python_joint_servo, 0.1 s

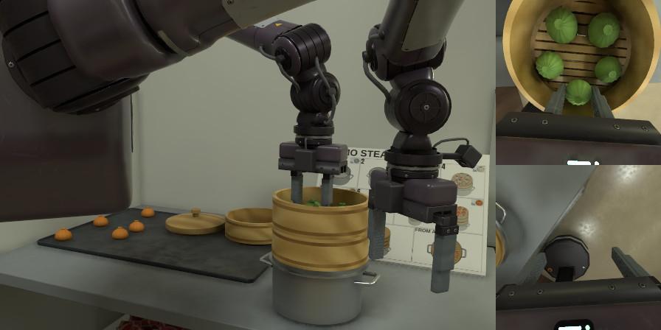R joints 114 39 -117 106 -74 15 155, 473 -177 182, 0 0 -100, 0 -100 0, 110. L joints 119 17 -118 102 -66 23 31, 461 51 201, 0 0 -100, 62 -78 0, 41. Torso joints 765. Base. Camera 61 -628 400, 37 92 -15, 93 -38 1
right.servo_j([1.990, 0.679, -2.042, 1.846, -1.291, 0.255, 2.698])
right.gripper.move(0.110)
left.servo_j([2.080, 0.305, -2.061, 1.781, -1.149, 0.404, 0.542])
left.gripper.move(0.041)
torso.move(0.765)
base.move(0.000, 0.000, 0.000)

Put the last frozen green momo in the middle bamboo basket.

left.servo_j([2.077, 0.309, -2.062, 1.787, -1.146, 0.398, 0.544])
left.gripper.move(0.031)
